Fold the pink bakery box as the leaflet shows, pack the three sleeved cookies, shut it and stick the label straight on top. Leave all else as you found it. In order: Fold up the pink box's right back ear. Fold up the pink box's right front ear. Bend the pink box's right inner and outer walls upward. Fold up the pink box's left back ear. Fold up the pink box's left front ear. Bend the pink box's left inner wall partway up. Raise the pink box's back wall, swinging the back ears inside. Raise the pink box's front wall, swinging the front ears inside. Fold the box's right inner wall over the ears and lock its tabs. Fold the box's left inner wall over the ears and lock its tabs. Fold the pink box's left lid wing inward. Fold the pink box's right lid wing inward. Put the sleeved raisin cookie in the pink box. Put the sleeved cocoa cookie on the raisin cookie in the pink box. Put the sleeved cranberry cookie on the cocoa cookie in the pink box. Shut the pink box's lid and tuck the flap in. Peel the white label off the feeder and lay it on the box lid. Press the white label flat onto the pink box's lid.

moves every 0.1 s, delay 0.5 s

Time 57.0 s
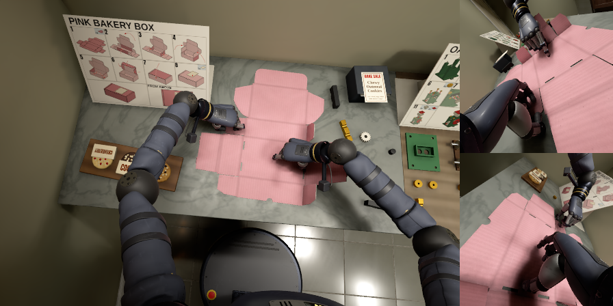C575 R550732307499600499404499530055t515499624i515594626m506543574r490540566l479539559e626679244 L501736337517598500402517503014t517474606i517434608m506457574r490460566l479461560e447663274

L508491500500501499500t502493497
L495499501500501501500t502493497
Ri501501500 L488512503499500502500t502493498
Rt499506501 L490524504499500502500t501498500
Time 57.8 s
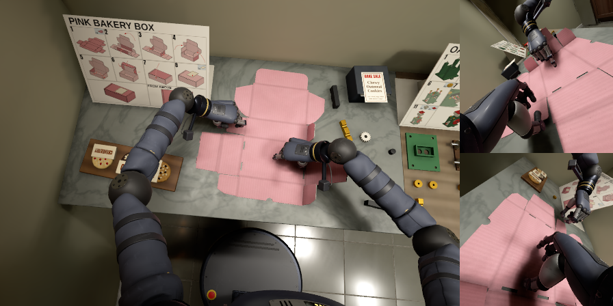C575 R550732307500600499404500530050t514503624i515593626m506543574r490540566l479539559e626679244 L502728337526597499403526504009t518470605i517434608m506457574r490460566l479461560e444662273

Rt498503500
Rt499503500 L501502502
L504503503
Rt499503500 L506504502
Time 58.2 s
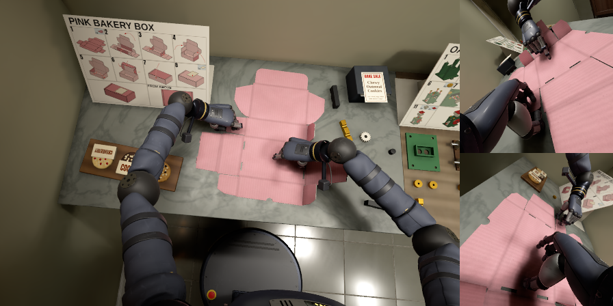C575 R550732307500600499405500530050t515503625i516593626m506543574r490540566l479539559e626679245 L500736337524597499403524504010t518471606i517434608m506457574r490460566l479461560e448665273

L508504501
Rt499502500 L507499501499501496500t500500501
R503512499 L507492501499501489500
Rt500502501 L512484500499500485500t500499500e500502499
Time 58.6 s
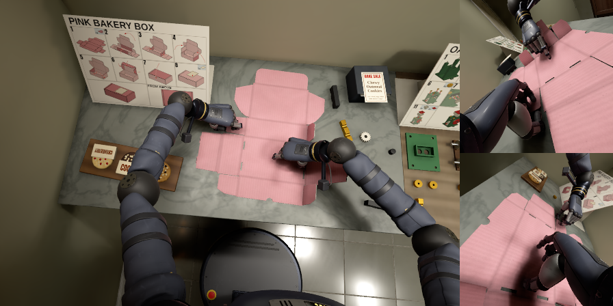C575 R550732307500600499404500529051t514502624i515593625m506543574r490540566l479539559e626679245 L500736337524597499403524504011t517472606i517434608m506457574r490460566l479461560e448665273

Ri500502501 L519478498499500486500e496501498
Ri500503501 L527478497499501493500t501497499e495499498
L532484496500501503500e494496500
L533490497500500511500e496491505
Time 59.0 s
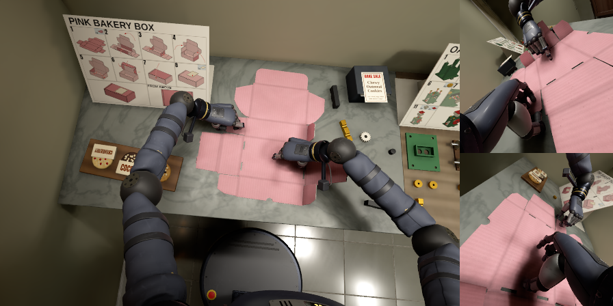C575 R550732307500600499404500529052t514501624i515592625m506543574r490540566l479539559e626679245 L502735337527596499404527504013t517473607i517434608m506457574r490460566l479461560e449665274

Rt500505500i500496500r500500499 L534498497501500516500
R502512498t500514501i500487501m500500497r500500497l500500498 L533506497501500516500
Rt501523499i501478500l501500497 L532512497500499511500
Rt501523500m500500497r500500497 L528520498500499505500t501497499
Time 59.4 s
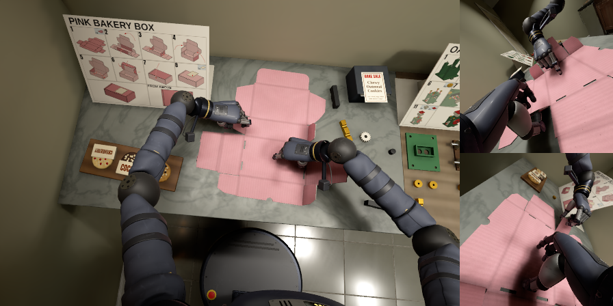C575 R550732308499600499404500530053t515501625i515594626m506543574r490540566l479539559e626679244 L510726336540592498409540504012t517472607i517434608m506457574r490460566l479461560e448665273

Rt501518500i502483500m500500497r500500497l501501497 L523526499
Rt500508500i501494500m500500497r500500497 L514523499
Rt500502500i500501500m500500497r500500497l500500498 L506512501500500500500
Rt500498500i500504500m500500497r500500497l500500498 L495493503
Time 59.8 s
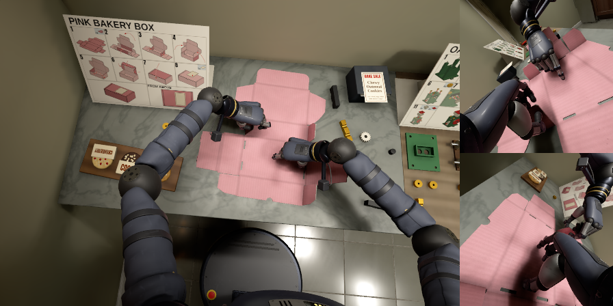C575 R550732307499600500404500530052t515501625i514593626m506543572r490540564l479539558e626679244 L523726334520598499402520505013t517473607i517434608m506456575r490460566l479461560e449661276

Rt500497500i500506500m500500497r500501498 L485472504t499500501e477484503
Rt500495500i500508500m500501498l500501499 L475460503e464478501
Rt500494500i500508500m500501501r500501501l500500501 L468464497t499501501e460481495
Rt500494500i500509500m500500503l500500502 L464478485t500502500e457488487
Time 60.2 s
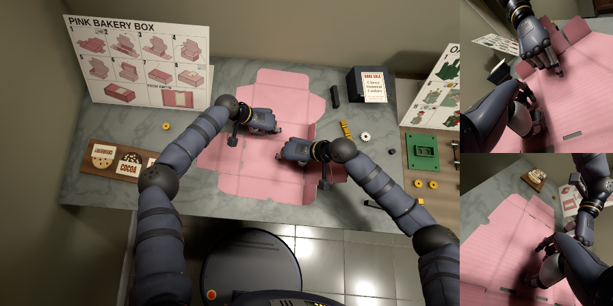C575 R550732308499600500404499530037t515510625i515581626m506543569r490540561l479540555e626679244 L532734333517598499402517504010t518470606i517434608m506457574r490460566l479461560e459665277

Rt500493500i500510500m500500503r500500503 L463492473
Rm500500503l501500502 L466506463t500501500
Rm500500503r500500503l501499502 L470515459
R504513497t500494500i500504499 L474521458
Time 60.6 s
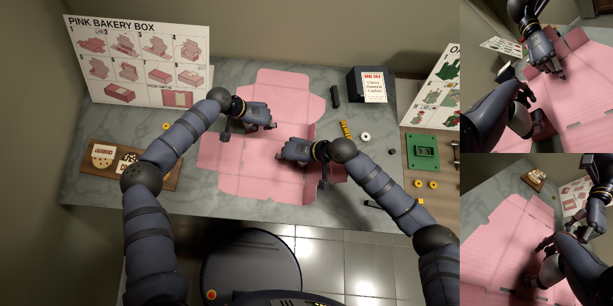C575 R550732308499600500404499530038t515510625i515581626m506544565r490541559l479540553e626679244 L524722333517599500402517504010t518470606i517434608m506457574r490460566l479461560e450659277

Rl500500502 L475523459e471500471
Rm500500501r500500501l500500501 L475524459e473498471
Rl500500501 L475524458e476498471
Rt500494500m500500501 L481519467499501499500
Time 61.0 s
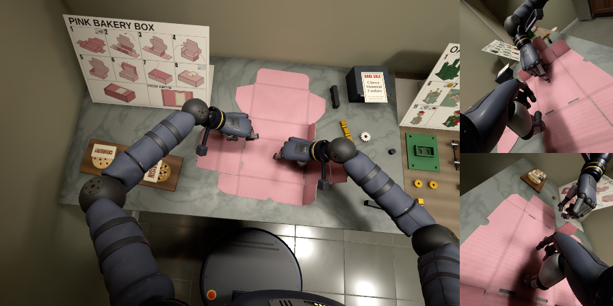C575 R549732308499600500404499529043t515508625i515588626m506544569r490541561l479540555e626679245 L511719323517599500402517504011t518472606i517434608m506457574r490460566l479461560e431656268

Rr500499501 L491509485
hold
hold
Rm500500501
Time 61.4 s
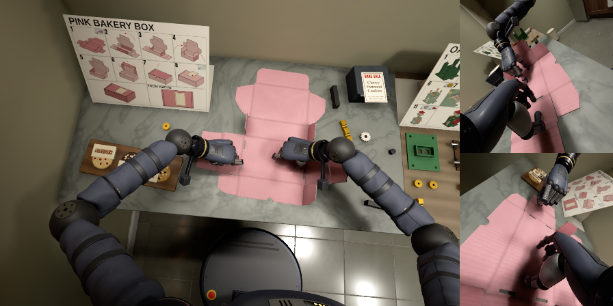C575 R549732308500600499404500529045t515508625i515591625m506544571r490541563l479540558e625679245 L499728304517598500402517504011t518472607i517434608m506457574r490460566l479461560e418656255

hold
L501501501
L501505501
L501509501
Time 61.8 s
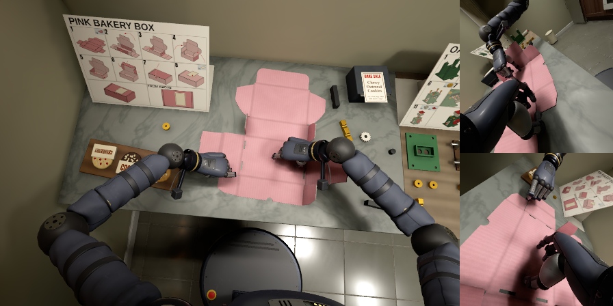C575 R549732308500600499404500529045t515508625i515592625m506544572r490540565l479539558e625679245 L494733295518598499402518505011t518472607i517434608m506457574r490460566l479461560e413656249

L502511502
L502510502
L505506501
L507504500
L510504500
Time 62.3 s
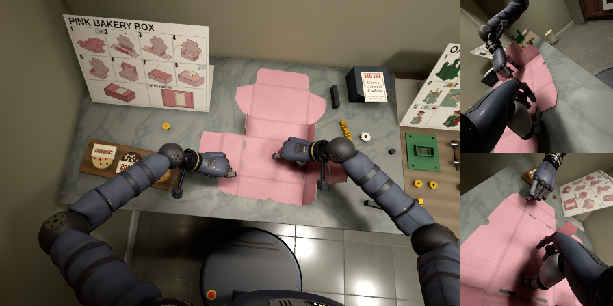C575 R549732308500600499404500529045t515508625i515592625m506544573r490540565l479539558e625679245 L494734295518598499402518505011t518472607i517434608m506457574r490460566l479461560e414656249

L510503499
L509498499499501497500
L508492499499501494500
L507486500499501493500
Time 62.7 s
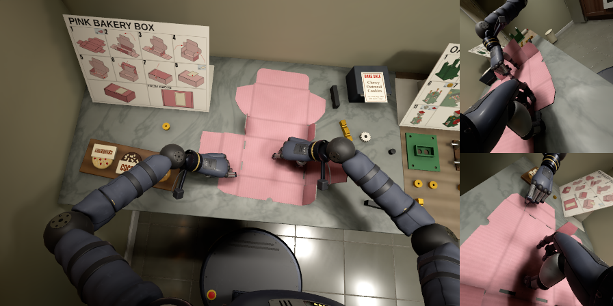C575 R549732308500600499404500529045t514508625i515592625m506544573r490540565l479539558e625679245 L494737295518598499402518505011t518471606i517434608m506457574r490460566l479461560e415658249

L507483500499500494500t499498499
L509484500500500496500t499497498
L509486500
L499493502500500500500t499496498
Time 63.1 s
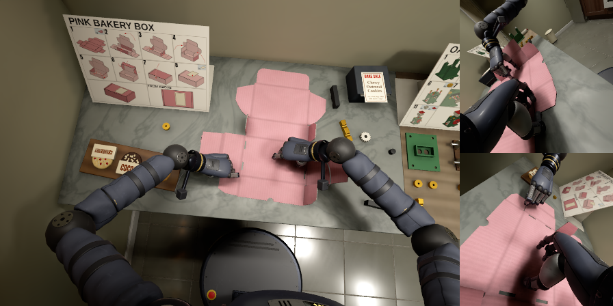C575 R549732308500600500404500529047t514505625i515591625m506544573r490540565l479539558e626679245 L497736295519598499402519505013t518473607i517434608m506457574r490460566l479461560e416659250

L488504504499500501500
L486518504499500502500t500499500e501501500
L492526503500500502500t500501501
L498519502500500502500
